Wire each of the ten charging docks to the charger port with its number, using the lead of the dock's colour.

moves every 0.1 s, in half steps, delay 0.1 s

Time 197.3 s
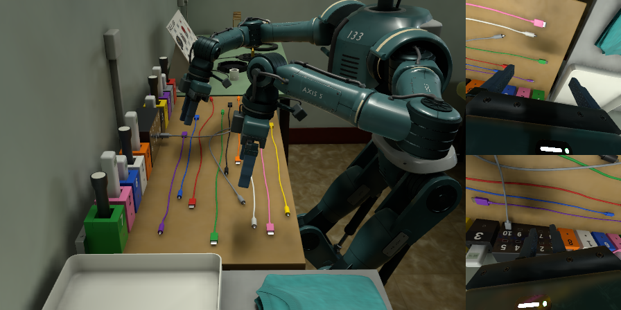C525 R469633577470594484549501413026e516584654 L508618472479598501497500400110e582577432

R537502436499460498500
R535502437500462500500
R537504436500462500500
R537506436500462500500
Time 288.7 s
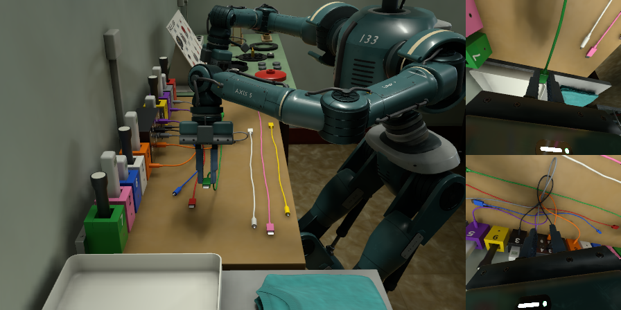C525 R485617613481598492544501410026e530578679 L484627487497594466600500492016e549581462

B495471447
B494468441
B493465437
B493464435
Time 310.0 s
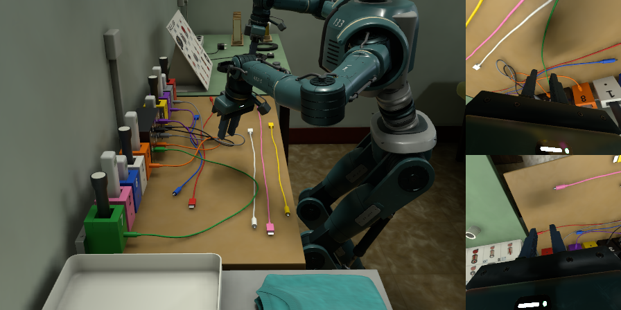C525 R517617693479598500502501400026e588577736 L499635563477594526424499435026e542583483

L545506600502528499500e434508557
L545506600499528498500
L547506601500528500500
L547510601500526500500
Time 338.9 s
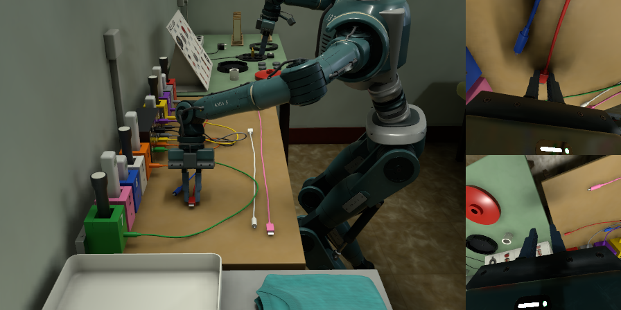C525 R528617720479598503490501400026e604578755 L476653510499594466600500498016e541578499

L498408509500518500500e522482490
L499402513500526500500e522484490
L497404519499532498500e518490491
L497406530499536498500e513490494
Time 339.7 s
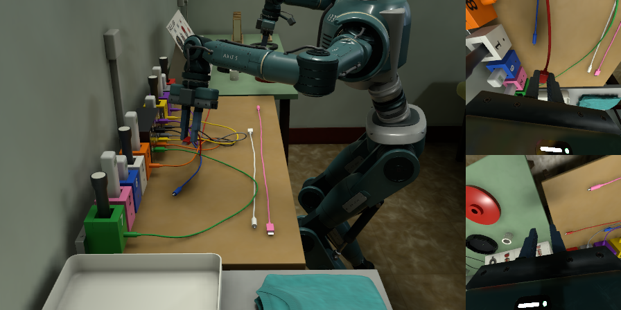C525 R528617720479598503490501400026e604578755 L474617526483594470588500452016e544571498

L492466593500538500500
L493478597502538499500
L491486600502538499500
L492494601500538500500
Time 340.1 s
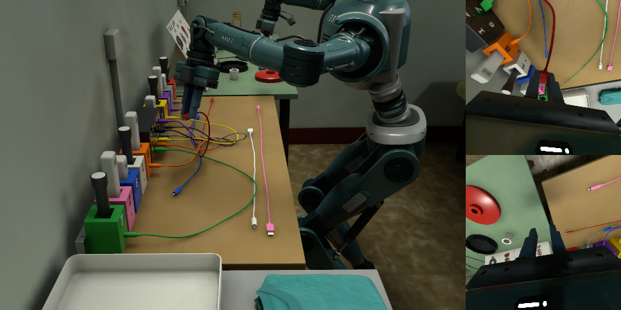C525 R528617720479598503490501400026e604578755 L473612545477594475573500432016e536567503

L490500602500536500500e454478539
L489506600500538500500e454480543
L485508601500538500500e454484545
L483516600500538500500e453490550
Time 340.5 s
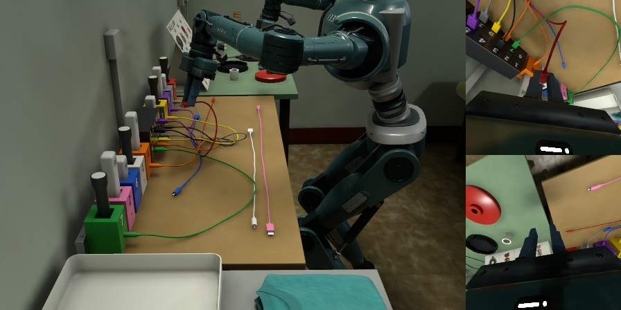C525 R528617720479598503490501400026e604578755 L470613569470594483549500413016e526563512

L477522595502538499500e456494551
L468534589502538499500
L461546579500536500500
L457560565501538502500
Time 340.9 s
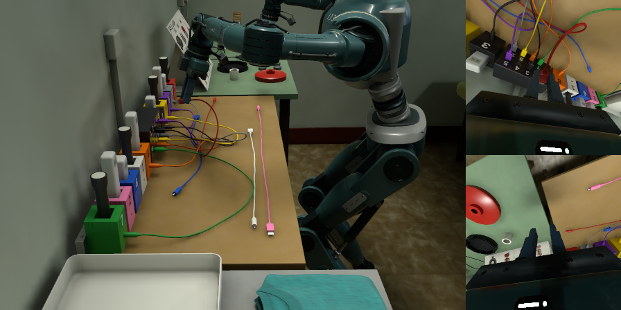C525 R528617720479598503490501400026e604578755 L463622587467594492523499403016e516564524

L456568551502538501500
L457572534500532500500
L462570522500526500500
L472558512501516502500e490524515
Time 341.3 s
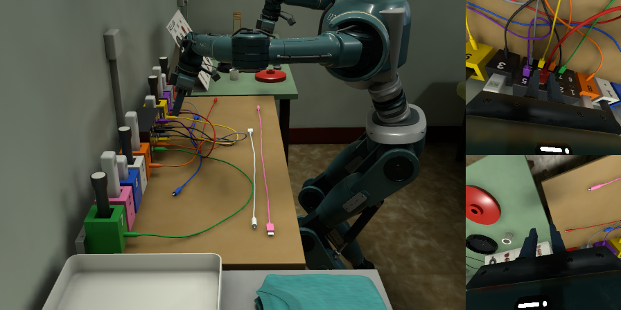C525 R528617720479598503490501400026e604578755 L455636594466594499501500400016e512570530

L480542503e494512510
L489522499
L498508499500500500500
hold
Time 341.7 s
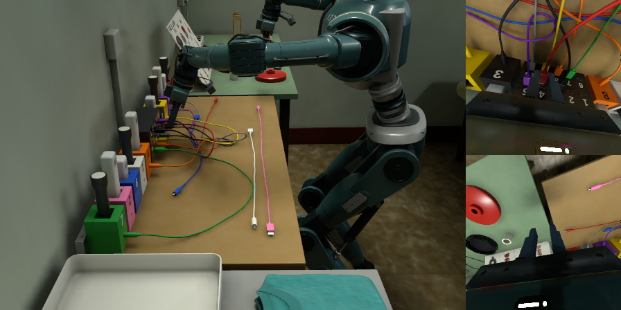C525 R528617720479598503490501400026e604578755 L453640594466594500500500400016e511572532

hold
hold
hold
hold
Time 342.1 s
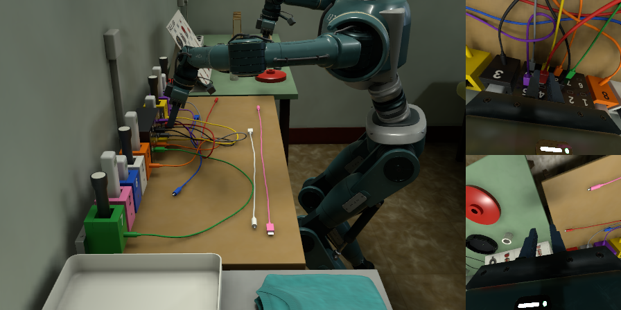C525 R528617720479598503490501400026e604578755 L453640594466594500500500400016e511572532

hold
L494502493
L487502489
L485502491
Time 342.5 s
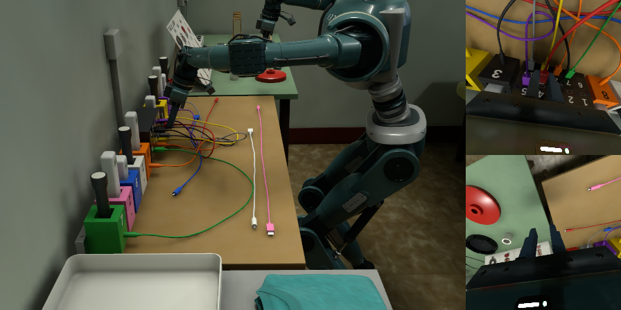C525 R528617720479598503490501400026e604578755 L452641593466594500500500400016e511572531

L487500497
L488500501
L486500502
L484500500
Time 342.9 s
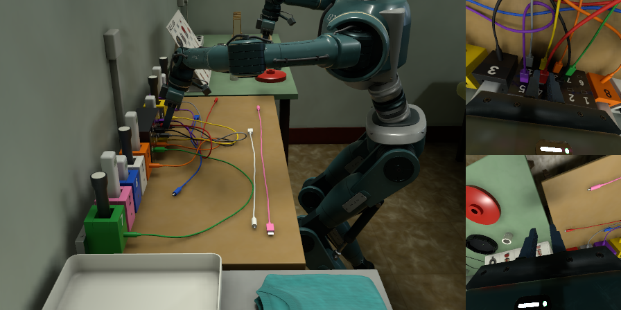C525 R529617720479598503490501400026e604578755 L449641592466594500500500400016e510573533

L482500501
hold
hold
hold
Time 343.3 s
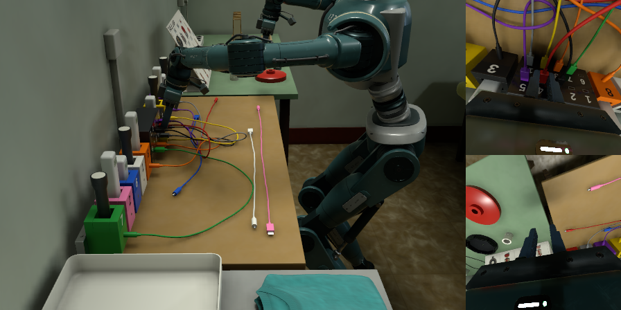C525 R529617720479598503490501400026e604578755 L449641593467594500500500400016e510573534

hold
L477502500
L471502499
L473502499
hold
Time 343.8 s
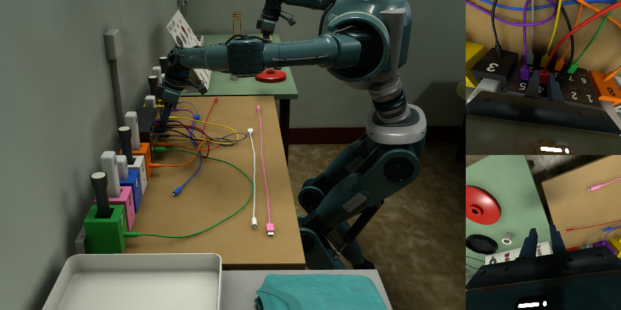C525 R529617720479598503490501400026e604578755 L447641593468595499500499400016e509573535

hold
hold
L487502499
L496502499
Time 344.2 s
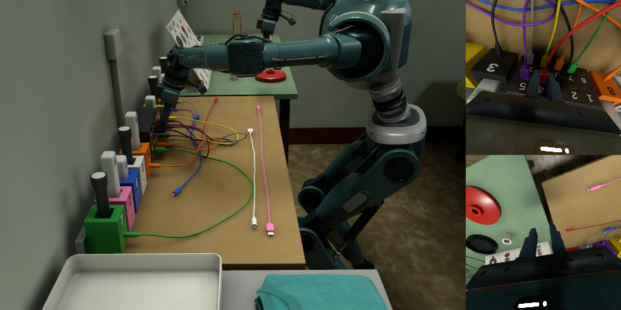C525 R529617720479598503490501400026e604578755 L447641592468595500499499400016e509573534

L500500500
L504500499
hold
hold
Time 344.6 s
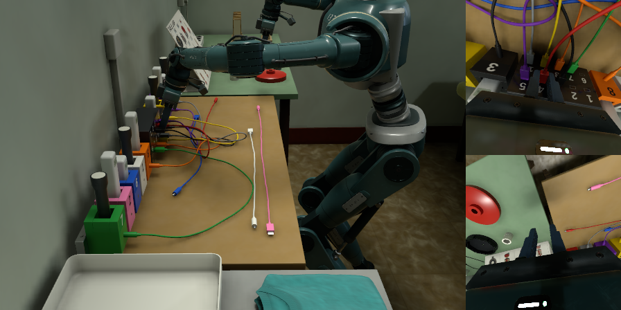C525 R528618720480598503490501400026e604578755 L447641593466594500500500400016e510573533

L504500501500500500510
hold
hold
hold
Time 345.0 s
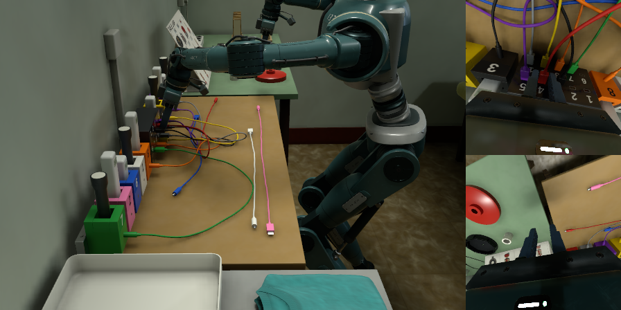C525 R528617720479598503490501400026e604578755 L448641593465594500500500400026e510573533

R498502499500502500500 L500496500
R486508493500508500500 L510472499
R472516489501516502500 L525444500
R465520486501526502500 L548426500499504498500e516464475
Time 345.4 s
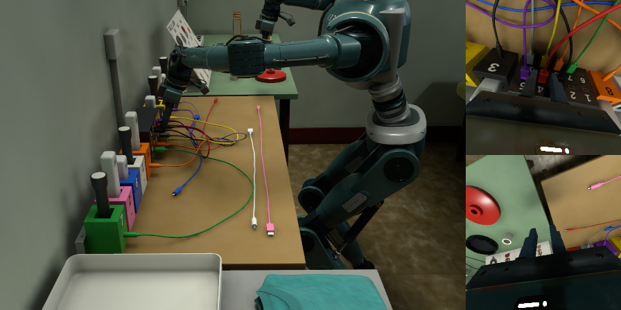C525 R525619719479598504485501401026e600579754 L450635593465594500500500400026e511571531

R465520486501532502500 L567424497499508496500e524462465
R465520486501536504500 L580434483500516494500e536468449
R465520486501538504500 L587452462499524490500
R465518486501538504500 L583470437497528488500
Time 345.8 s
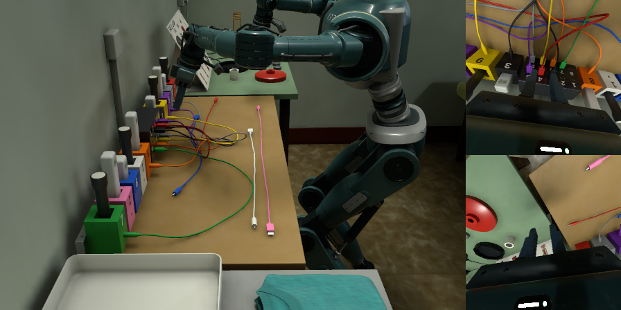C525 R519623716479597509463501407026e591581753 L464622590468595503491500400026e518565521

R467518486501536504500 L575480422497528488500
R467520486501536504500e455504485 L565488417497528488500
R465520486501538502500 L555492419497528490500
R465520486503538503500 L540496433498524492500
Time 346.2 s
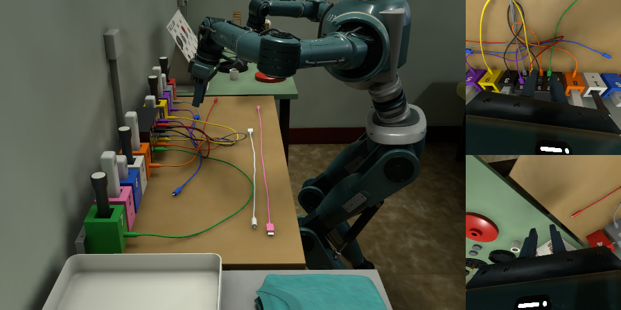C525 R512627714480597516440500420026e581582750 L479618575476597507471500404026e533568505

R467522486503536503500 L528500451498516492500
R467520486502536501500 L516500473498508494500
R467520486502536501500
R467520486502538501500
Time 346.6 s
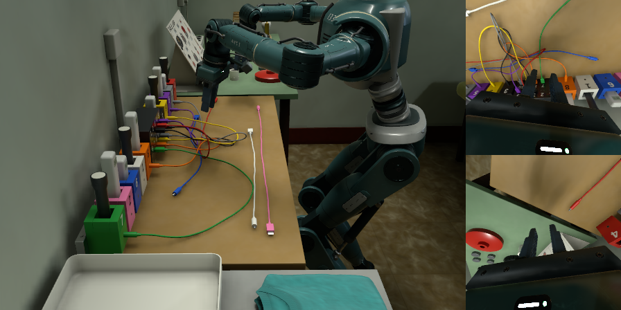C525 R505631711484596522420501440026e570585744 L484617566481598508462501408026e539569501

R467520486503538503500
R467520486503536503500
R469520485502536501500
R469520485502536501500e458506466
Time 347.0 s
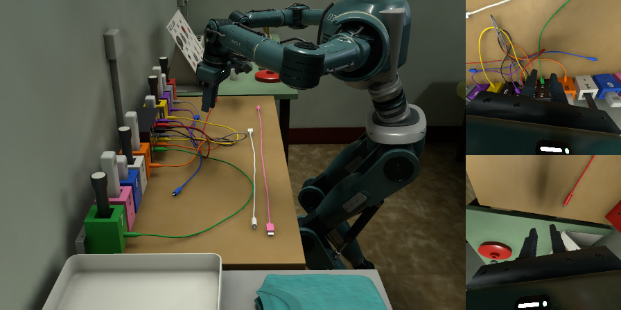C525 R498636708490595528407501463026e561588738 L484617566481598508462500408026e539569501

R467520484502536501500e460504465
R467518484502536501500
R469520483502538501500
R469520483502538501500
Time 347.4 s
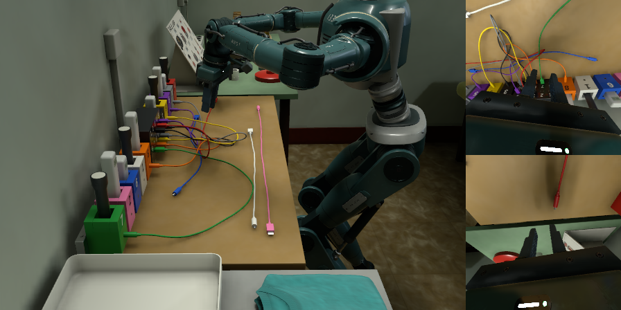C525 R491640704498595532401501490026e552590730 L484618566481598508462500408026e539570501

R469520483502534501500
R469520485502528499500
R472520487502520499500
R481512492502512499500
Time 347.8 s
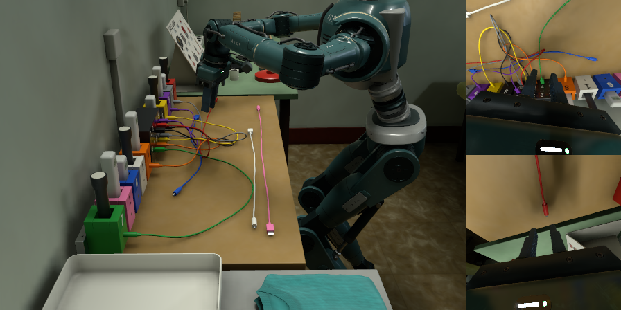C525 R484645701506594533401501515026e545592720 L484617566481598508462500408026e539570501

hold
hold
hold
R499520498501496502495
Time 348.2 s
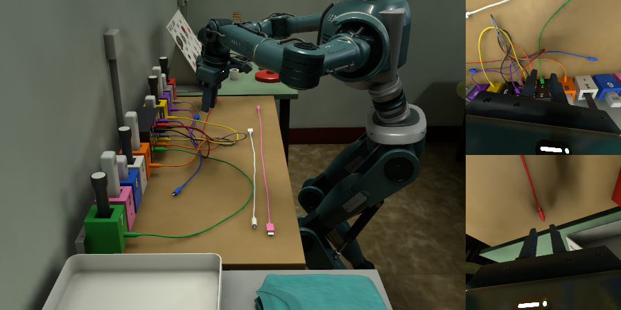C525 R483645700507594534401501517026e545592719 L484617566481598508462500408026e539570501

R500540500500494500500
R502554499500492500500
R500554500500492500500
R500546500
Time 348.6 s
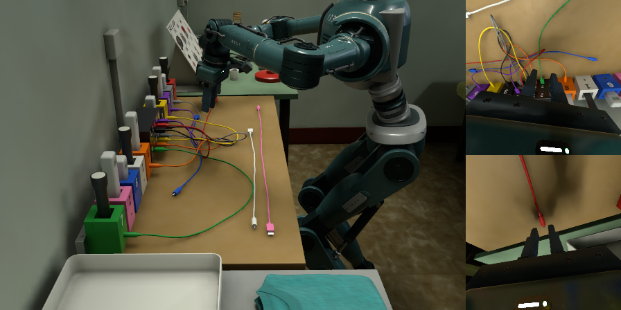C525 R483655700505594534401501512021e546597718 L484617566481598508462500408026e539570501

R500532500
R500516500
hold
hold
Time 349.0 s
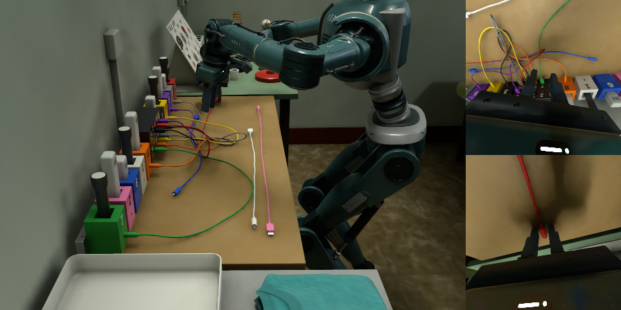C525 R483659700505594534401501511021e546599718 L484617566481598508462500408026e539570501

R500504500500500500479
hold
hold
hold
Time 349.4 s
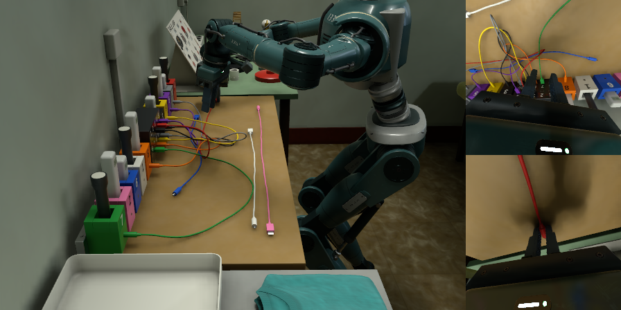C525 R483659700505594534401501511011e546599718 L484617566481598508462500408026e539570501

R500500500e499492502
R500484500
R500464500
R500454500498496501500
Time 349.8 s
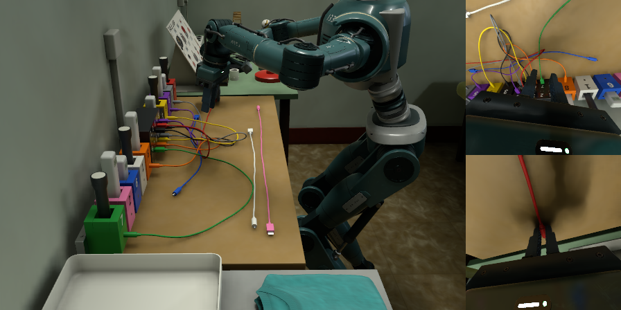C525 R483656700504594534401500511010e546596719 L484618566481598508462500408026e539570501

R500458500500490500500
R496462501500478500500
R496462499500468500500
R496462501500464500500
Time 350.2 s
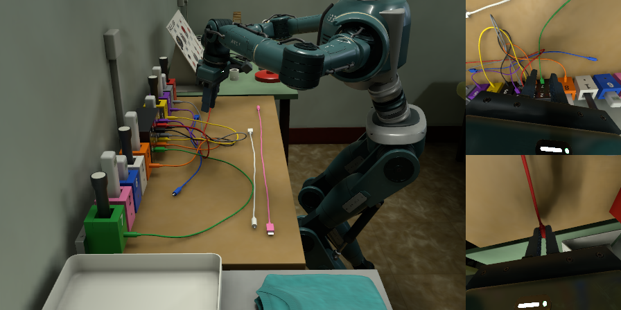C525 R483647700499594534400500497010e547593722 L484618566481598508462500408026e539570501

R494462502500462500500
R494464500499462498500
R492462500500462500500e506474515
R487464499500462500500e506472513
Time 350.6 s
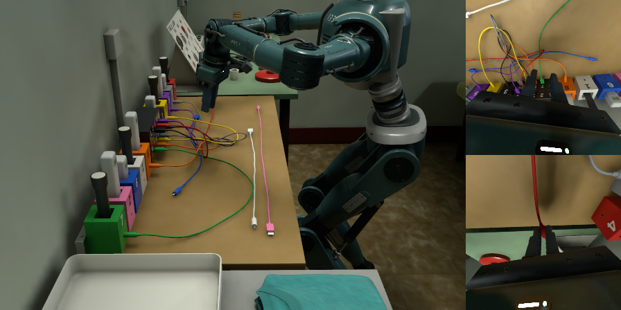C525 R481639700490594532405501469010e548588725 L484617566481598508462500408026e539570501

R484466500500462500500
R477474500500462500500
R471480499500462500500
R465490499500462500500
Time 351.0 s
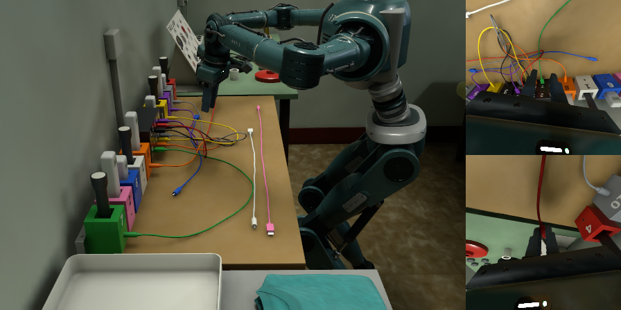C525 R477633700482594528417501444010e549584727 L484618566481598508462500408026e539570501

R461498500501462502500
R461506500501462502500
R463512500502462499500
R465516499502462499500
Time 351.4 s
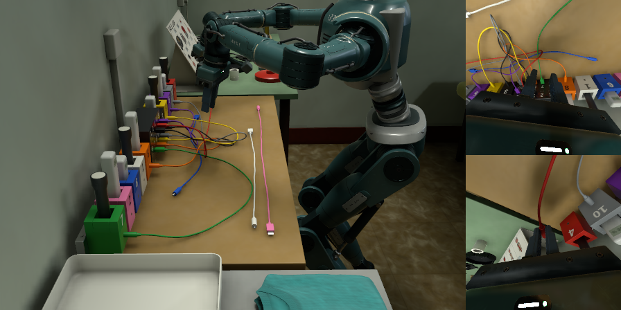C525 R469634700474594522436501423010e548585725 L484617566481598508462500408026e539570501

R465518499500462500500
R468520498500462500500
R470524497501462502500
R474526496501460502500
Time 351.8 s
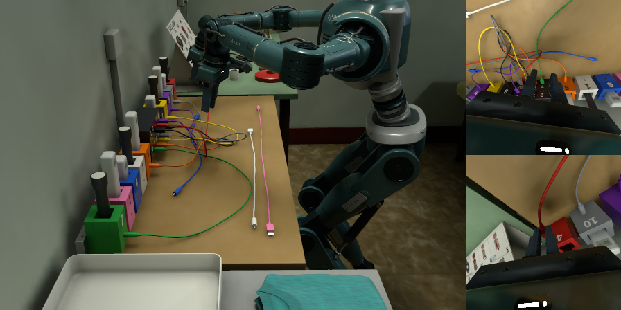C525 R462639700469594515459501409010e547587723 L484618566481598508462500408026e539570501

R477530498500460500500e497508495
R479530497500462500500e496510493
R479530497500464500500e497514490
R482534496500468500500e495514489
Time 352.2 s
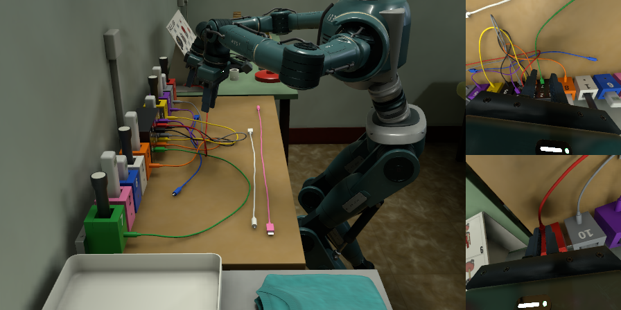C525 R457645699466594505486501401010e546589722 L484617566481598508462500408026e539569501

R483534498500474500500
R485532500500484500500
R487530499
R492520500
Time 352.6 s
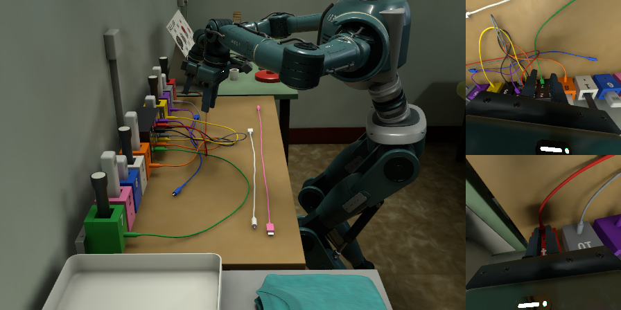C525 R454652699466594501499500400010e544592718 L484617566481598508462500408026e539570501

hold
hold
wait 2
R498500507
R493502514
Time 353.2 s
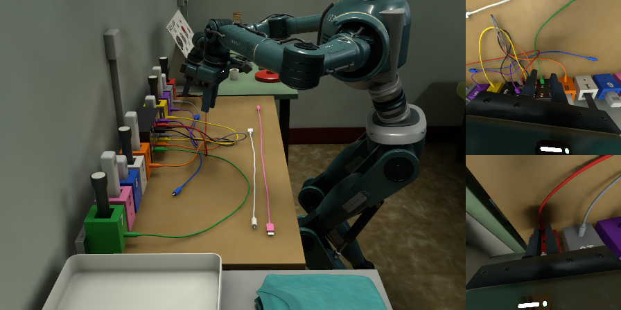C525 R453653699466594501499500400010e544593718 L484617566481598508462500408026e539570501

R489502511
R488500503
R487498499
R485498500
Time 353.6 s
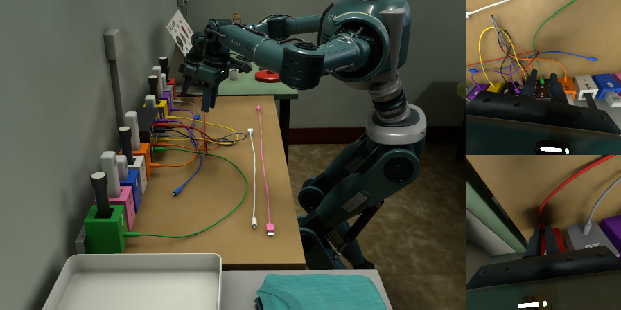C525 R451653701466594501499500400010e542593715 L484618566481598508462500408026e539570501

R484500500
R484500500
hold
hold
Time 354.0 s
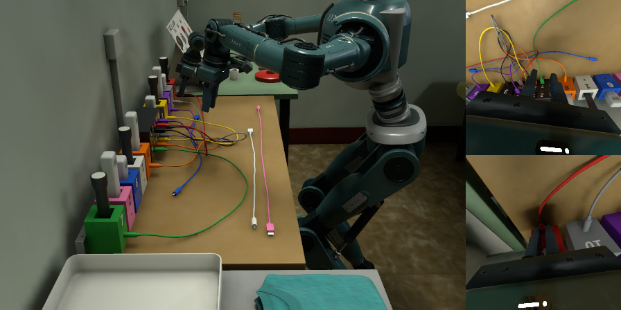C525 R449653700467594500499500400010e540592712 L484617566481598508462500408026e539570501

R492500502501500504500
hold
R492500502
R486500504
R480500503
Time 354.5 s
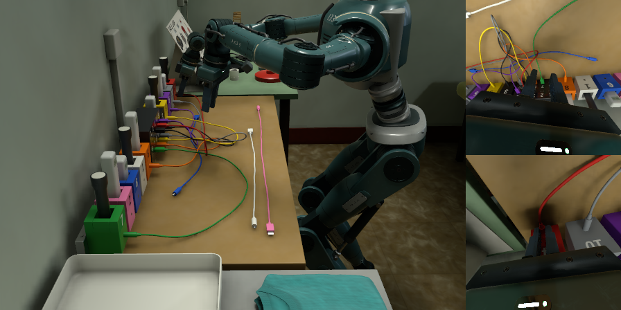C525 R448653700467594500500500400010e540592711 L484617566481598508462500408026e539570501

R482500503
hold
hold
R493500504
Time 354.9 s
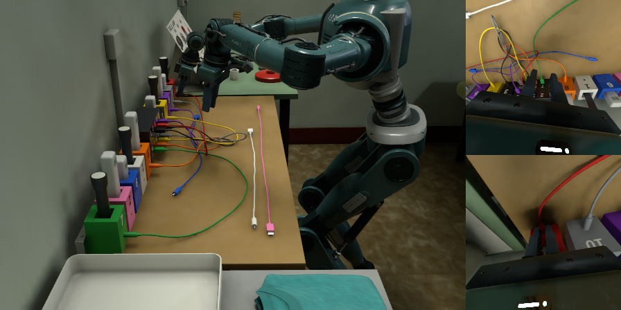C525 R448653701468595500500500400010e539592709 L484617566481598508462500408026e539570501

R499500504
R501500504
R503500503
hold
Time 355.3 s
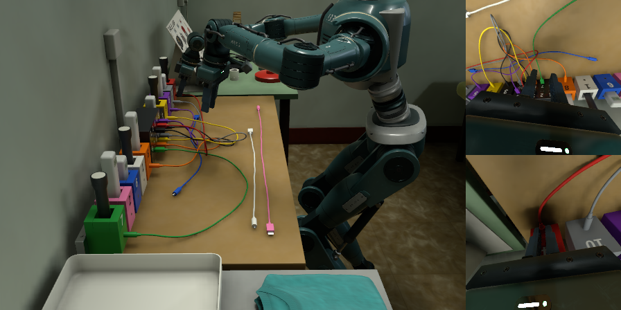C525 R448653701466594500500500400010e541593712 L484618566481598508462500408026e539570501

hold
R503500503500500500516
hold
hold
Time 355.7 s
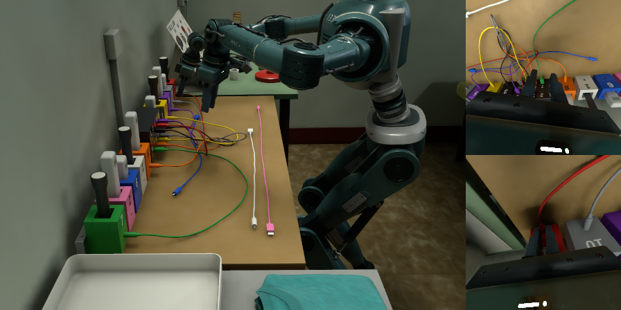C525 R448653701465594500500500400023e541593713 L484617566481598508462500408026e539570501

hold
R502496499
R512474499
R523446500
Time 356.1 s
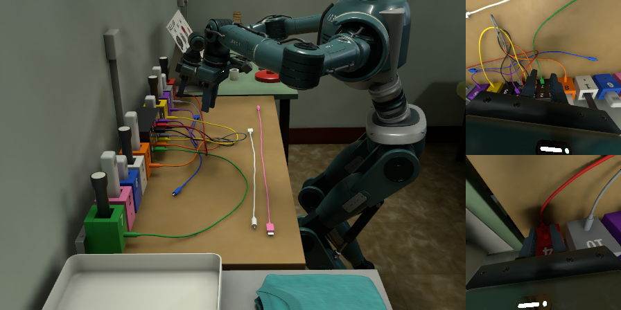C525 R449651701466594500500500400026e542592714 L484618566481598508462500408026e539570501

R539426500e524466554
R554418500499502498500e532458560
R572426506501502496500
R586438511500502494500
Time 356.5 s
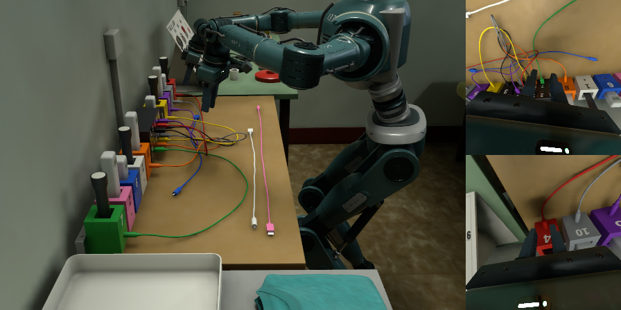C525 R458637701466594501499501400026e549585727 L484618566481598508462501408026e539570501

R594452521498504492500
R597462530498504492500
R599470538500504494500
R599474540500504494500
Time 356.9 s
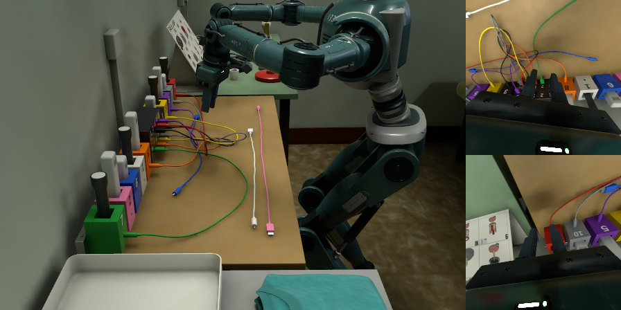C525 R480626707470595502496501400026e563582740 L484618566481598508462501408026e539570501

R599478540498504492500
R600478542498504492500e582482545
R601480544500504492500 Le500498500
R599482544500504492500 L499500504500502500500
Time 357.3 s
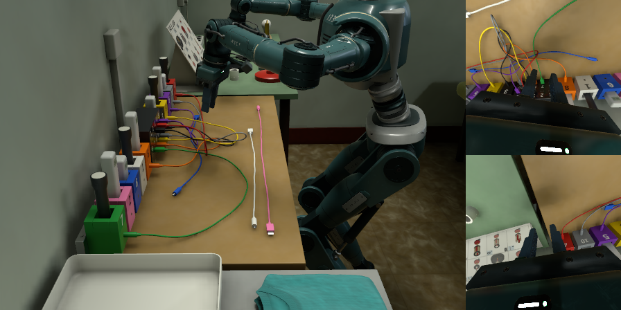C525 R499622715474596503493501400026e581578750 L484618566481598508462501408026e539570501

R591484540498502492500 L495506526501508502500
R582488536498502492500 L489516553501516502500
R566488530498504494500 L485520576501526502500
R547492523 L483522591501532504500
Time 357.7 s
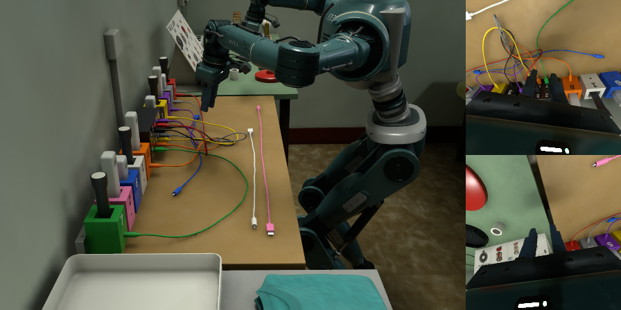C525 R518618724478598502491500400026e597577754 L482620576481598511452500412026e532568506

R526496512 L480526598501534504500e439488558
L481526600503536503500e442492561
L480526598503536503500e446500562
R498500501 L482526598505536503500e449502567
